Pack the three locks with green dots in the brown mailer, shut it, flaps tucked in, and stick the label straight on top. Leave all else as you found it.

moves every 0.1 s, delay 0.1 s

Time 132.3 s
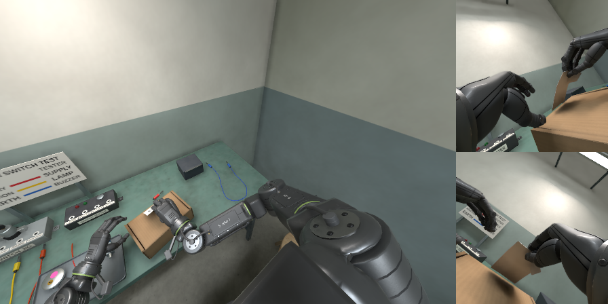C539 R432632327430547553463412529000t512536603i517544605m504545604r490540601l476542592e538607322 L407636313524554580515580442048t512492604i517431606m503431605r489430602l477429592e429627198

R510521492 L503499519487508491500
R511523491 L504503522485509490500
R510522492e501506494 L504504522484509489500
R508520493 L503504522484509489500
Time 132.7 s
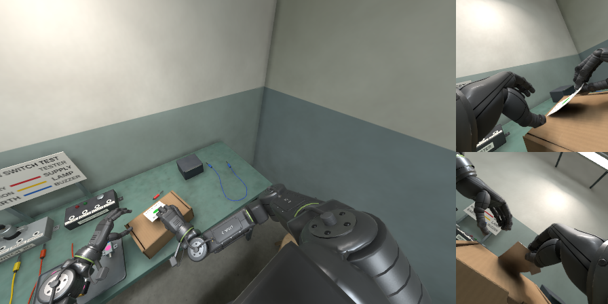C539 R435640324430547553463412529000t512536604i517544605m504545604r490540601l476542592e540610320 L409636320539563567517567427048t512492604i517431606m503431605r489430602l477429592e415621204

R505514496t500506498i500495498m500498499 L503504520485508490500
R503508497t500501500i500499500m500499500 L503504518486508491500
Rt500499500i500501500m500501500r500501500l500501500 L502502513490506493500
R501501499t500499500i500502500m500502500r500502500l500502500 L501501508
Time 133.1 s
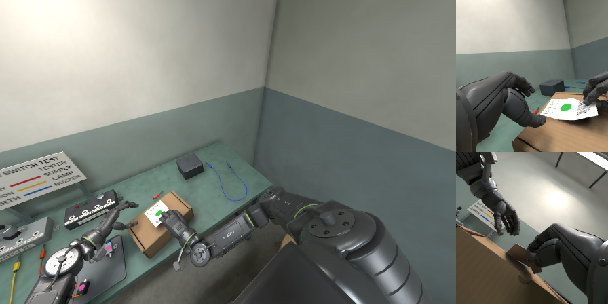C539 R436644323430547553463412529000t512535604i517545605m504546605r490540601l476542592e539611318 L410638326552568552516552416048t512492604i517431606m503431605r489430602l477429592e409615213

Rt500498500i500503500m500502500r500503500l500503500 L501499503498501499500
Rt500497500i500503500m500503500r500503500l500504500
Rt500493500i500506500m500505500r500508500l500509500
Rt500492500r500509501l500509500
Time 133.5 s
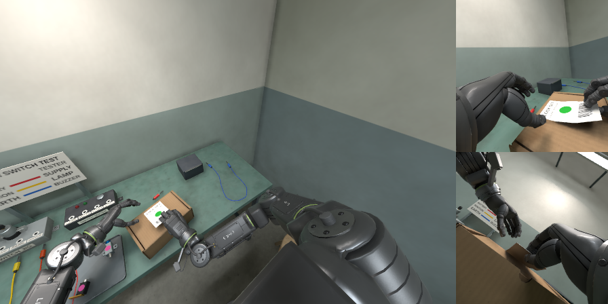C539 R436644323430547553463412529005t512531604i517549605m504549605r490545601l476547592e539611318 L410638327554568550516550415048t512492604i517431606m503431605r489430602l477429592e408614215

Rt501492500r500508501l500506500
Rt501494500i501502500l501504500
hold
hold
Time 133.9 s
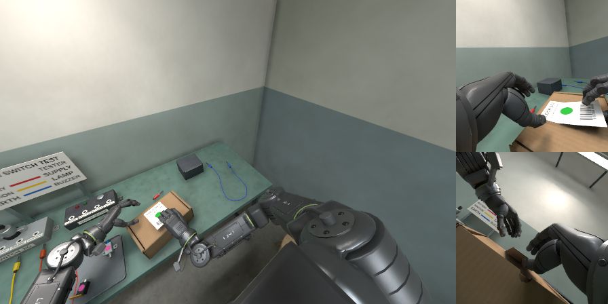C539 R436644323430547553463412529016t513523604i518553605m504552605r490553602l477554592e539611318 L410638327554568550516550415048t512492604i517431606m503431605r489430602l477429592e408614215

hold
Rt500500501 L514501513
R500499499500501500500t500501501m500501501e501504496 L526503527e513503527
R500499499500502500500t500502500e502506494 L533504535e518503534
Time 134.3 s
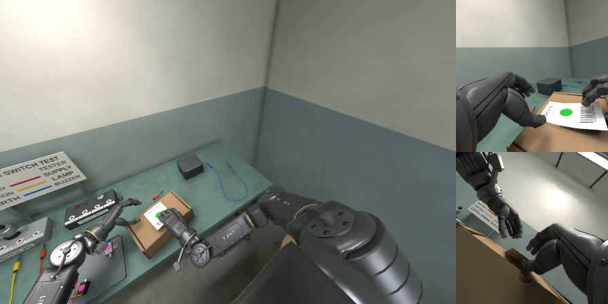C539 R436644323430547553463412529017t512523605i518553605m504552605r490553602l477555592e540611318 L414639331554568550516550415048t512492604i517431606m503431605r489430602l477429592e410615219

Rt500503500e502507492 L530506532
L519508520
Rt500502500 L509510509
L503510501
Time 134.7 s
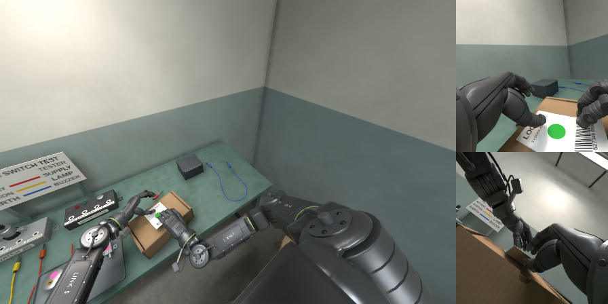C539 R436644323431547554463412529015t513525605i518553605m504553606r490553602l477555592e540613316 L421642340554568550516550415048t512492604i517431606m503431605r489430602l477429592e415616226

Rt500501500 L500509499
L500507499
R502500498
R502500498
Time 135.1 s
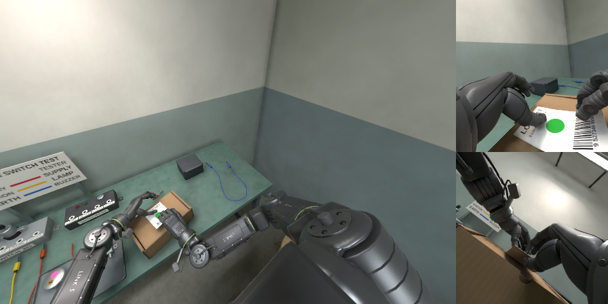C539 R436644323431547554463412529014t512526605i518553605m504553606r490553602l477555592e540613316 L421644340554568550516550415046t515489604i517431606m503431605r489430602l477429592e416616228

R503500497
R503499497 Lt497503500
R504499497 L502501499t496503500
R504499496t501501500 Lt495503500
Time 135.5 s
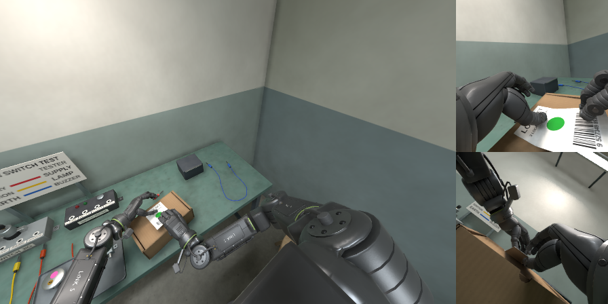C539 R437644322431547554463412529014t512526605i518553605m504553606r490553602l477555592e541613316 L421644340554568550516550415046t516489604i517431606m503431605r489430602l477429592e416616227

R504499496 Lt494503500
R504500496 Lt493504500
R505500496 Lt492504500
R506500496t500500499
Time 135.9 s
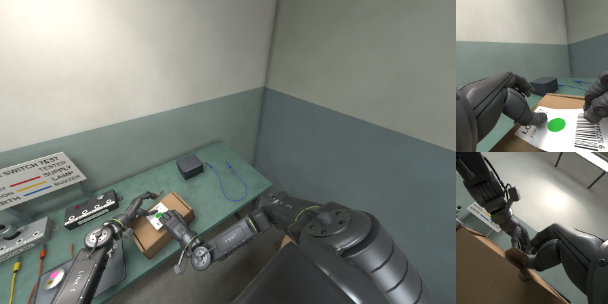C539 R438644321431547554463412529014t513527605i518553605m504553606r490553602l477555592e542613316 L422644340554568550516550415046t515489604i517431606m503431605r489430602l477429592e416616227

R507499495e507504495 Lt492504500
R509499492t500499500e512506492 Lt491505500
R511499490e512506492
R509500492
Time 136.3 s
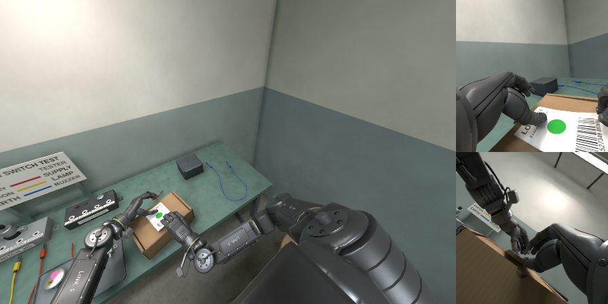C539 R441643319431547554463412529014t513526604i518553605m504553606r490553602l477555592e545614314 L421644340554568550516550415046t515489605i517431606m503431605r489430602l477429592e416616228

Lt490506499
hold
hold
Lt490506498
Lt489507498
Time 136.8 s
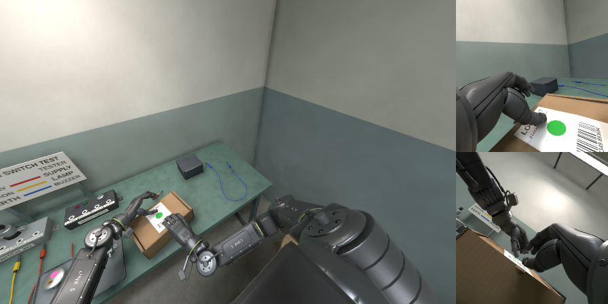C539 R442644318431547554463412529014t513526605i518553605m504553606r490553602l477555592e546615314 L421644340554568550516549415046t514490605i517431606m503431605r489430602l477429592e416616228

R499500500
hold
hold
Lt491508499
Lt491509499
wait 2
R504502493496500496500
R509504487492499493500 L499501498t491510499
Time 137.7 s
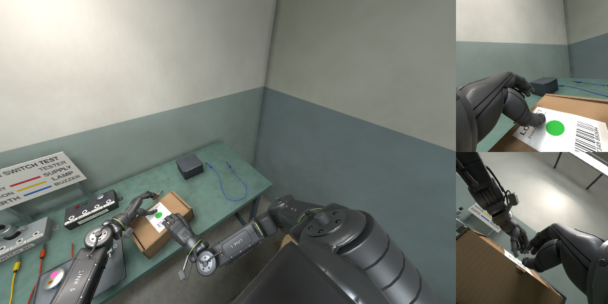C539 R442644318431547554463412529014t513526605i518553605m504553606r490553602l477555592e546615313 L421644340554568550516550415046t512489604i517431606m503431605r489430602l477429592e416616228

R512507482488498490500 L500497498
R512510481488498490500 L501492499500501501500t491510499
R508518487491498492500 L500489506
R503526493 L499489514t496507499
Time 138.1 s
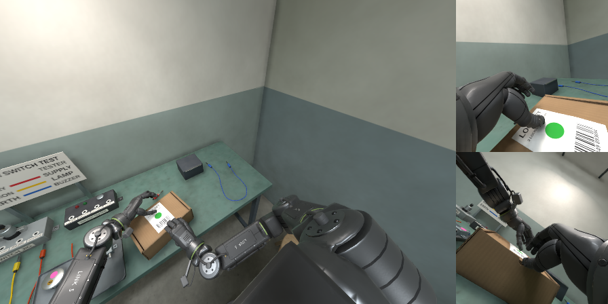C539 R446647312436562546453421540014t513526605i518553605m504553606r490553602l477555592e551614313 L422642340554569549515549414051t507495604i517431606m503431605r489430602l477429592e415615228

R499530499 L497496518t502500500
R498529502 L497504517t507494501
R496519504 L497510510t507493501
R495510503 L498509504t505494501
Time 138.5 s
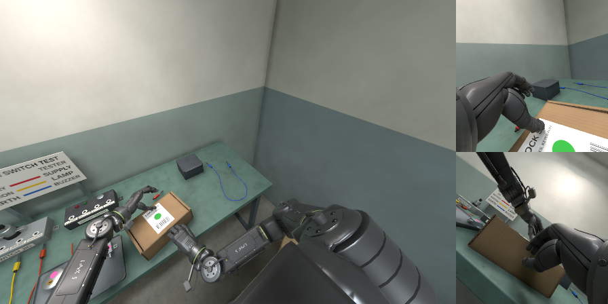C539 R446657312437564544451423541014t513526605i518553605m504553606r490553602l477555592e549617310 L421642346554568549515549414052t509495604i517431606m503431605r489430602l477429592e417613235

R496503502 L501506499
L505503495
L513502489
L520501483
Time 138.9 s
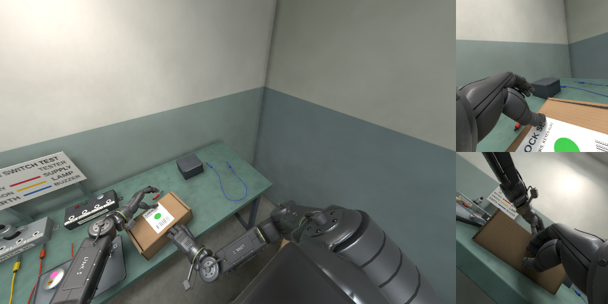C539 R445659313437564544451423541014t513526605i518553605m504552605r490553602l477555592e548617310 L421644346554569549515550414045t513488605i517431606m503431605r489430602l477429592e417614234

Rm499501500 L527501476t500503500
L532501472t499504500
L534500471t499505499
Rm500501500 L533500472e501510471
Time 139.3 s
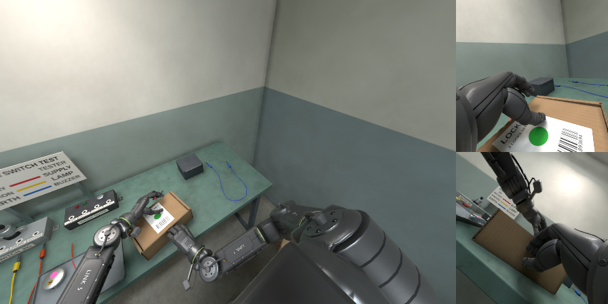C539 R445659313437564544451423541014t513526605i518553605m503552605r490553602l477555592e548617310 L430644338553569549515550414045t513488605i517431606m503431605r489430602l477429592e416618223

L528500477
L521499482t499504500
Rm500502500 L513494489
L505489495
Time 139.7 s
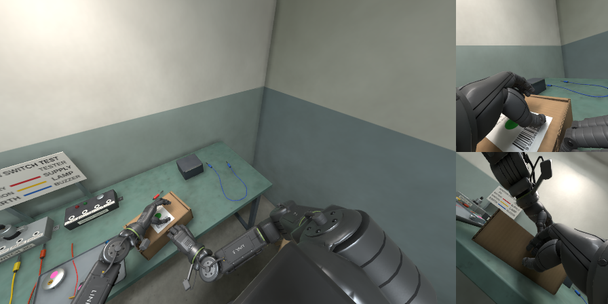C539 R445659313437564544451423541014t513526605i518553605m503552605r490553602l477555592e547617310 L439645331553569549515550415048t513492604i517431606m503431605r489430602l477429592e416620216

Rm500502501 L493486501t500500501
L480486506t500498500
L465488512
L454492516t500498500
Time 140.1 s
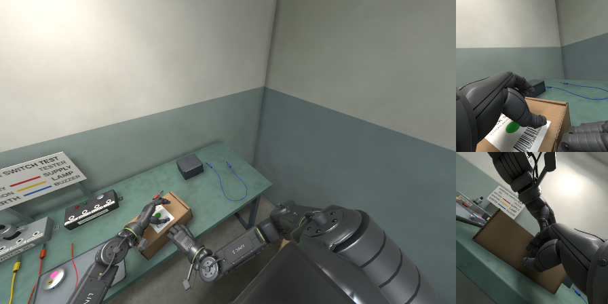C539 R445659313437564544451423541015t513526605i518553605m503553605r490553602l477555592e547617310 L435640332554569549515550414049t512492604i517431606m503431605r489430602l477429592e414618218

L449497518
L452502518
L465507513
Rm501500500 L479510508
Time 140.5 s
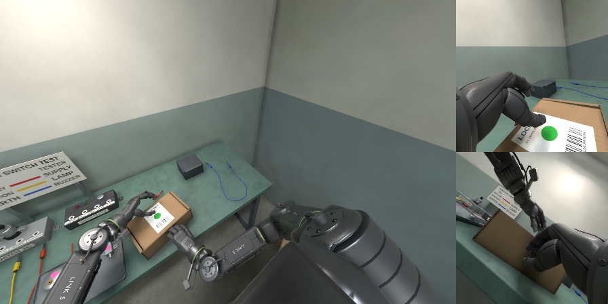C539 R445659313437564544451423541015t513526605i518553605m503553605r490553602l477555592e548617310 L418640338554568549515550414048t512491605i517431606m503431605r489430602l477429592e413614226

L490511503
L497510501
Rm500499500 L501506499
Rm499499500 L505503496
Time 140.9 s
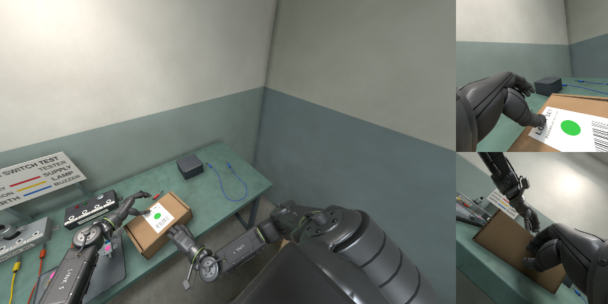C539 R445659313437564544451423541015t513526605i518553605m504553605r490553602l477555592e548617310 L415644340554568549515550415047t513491605i517431606m503431605r489430602l477429592e414614229

L512502489500500500500
L520501482
L528501475t499503500
L533501472t499504500
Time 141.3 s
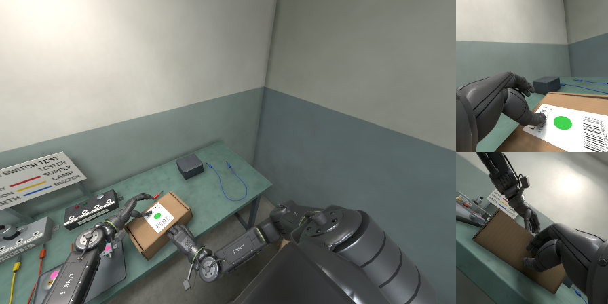C539 R445659313437564544451423541014t513526605i518553605m503553605r490553602l477555592e548617310 L419644336554569549515550414045t513488604i517431606m503431605r489430602l477429592e414616222

L534500471
L533500473t499505500
L528500477
L521501483e503505483
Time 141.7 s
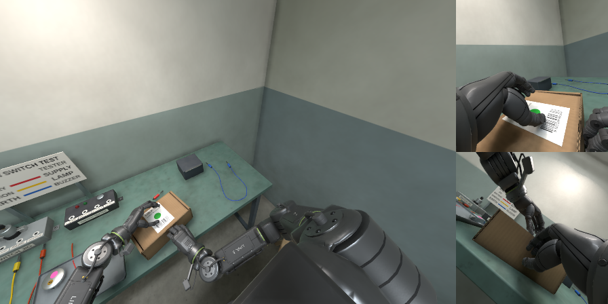C539 R445659313437564544451423541014t513526605i518553605m503553605r490553602l477555592e548617310 L430645327553569549515550415047t513490604i517431606m503431605r489430602l477429592e413619212

Re498498503 L513500489
hold
Lt499504500
hold
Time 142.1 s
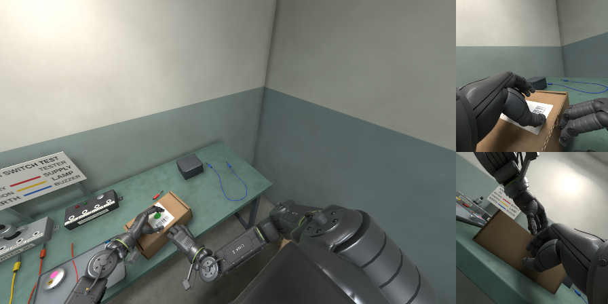C539 R445659313437564544451423541014t513526605i518553605m503553605r490553602l477555592e547617311 L434645324554568549515550415047t513491604i517431606m503431605r489430602l477429592e414619209

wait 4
R501500499
hold
hold
R507496494 L501491499
R514491490 L500483496t499507500i500497500m500497500r500497500l500497500
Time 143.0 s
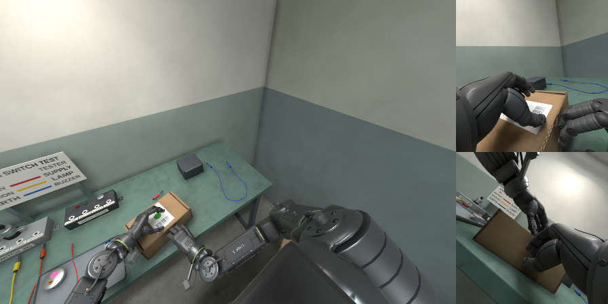C539 R445659313437564544451423541014t513526605i518553605m503553605r490553602l477555592e547617310 L434645324554568549515550414048t513491605i517431606m503431605r489430602l477429592e413619209

R521485491498498499500 L494474484500497502500t500510500i500491500m500491500r500492500l500493499e491496481
R524479498497495498500t500497500i500503500m500503500r500503500l500503500 L489471469501494503500t500511500i500486500m500487500r500487500l500491497e510508466
R527471513494490496500t500492500i500508500m500509500r500509500l500508500 L483470455501491504500t501513499i500484499m500484500r500485500l500489495e535521455
R529465526491485494500t500487500i500513500m500514500r500511500l500511500 L478471447501490505500m500488500e551525454
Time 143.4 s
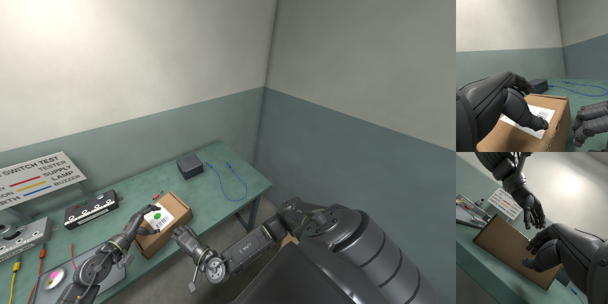C539 R452654311437566540448425541017t513524605i518555605m503554605r490555602l477556592e557611314 L431636317550569552518550415072t512504605i518419606m503420605r489419602l477421590e416621199

R531461536490482493500t500484500i500516500m500516500r500515500l500516500 L475472444500488506500i500495499r500494500l499494497e553519456
R531460539489481493500t500482500i500517500m500517500r500517500l500515499 L475474444499488506500r500497500l499495497e546512460
R531459539489481493500t500482500i500517500m500517500r500516500l500514496 L477476448499489505500l499495497e537505466
R530460538489482492500t500482499i500517499m500517500r500519500l500513495 L480479455500491505500l499496498e528502472
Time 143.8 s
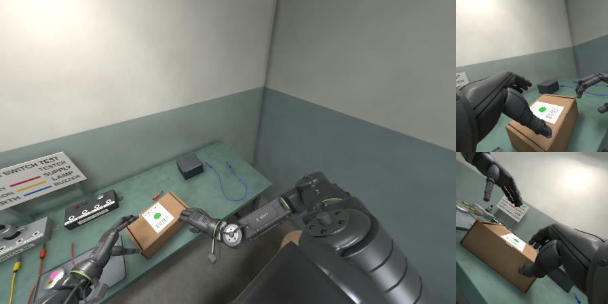C539 R462641322437575518433435537057t513505605i518575605m503575606r490574602l477576591e573588325 L422626299538572558526552418081t513510603i518411604m503410605r489410602l477416588e432626184

R527462534490483493500t500488498m500512499r500513500l500509496 L487486470e517500482
R523468529491485494500r500508500 L494493485
R516480519494490496500l499505497
R508491510
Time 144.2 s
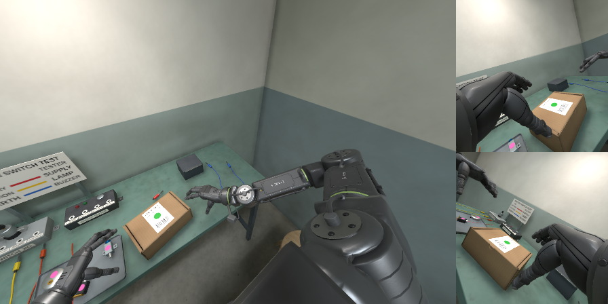C539 R471628334442581496422445530081t513490603i518589604m503589605r490590602l477586587e583574325 L418622289532573560529553420081t513510603i518411604m503410605r489410602l477412586e436626180

R502498502499499499500
hold
hold
R500499498
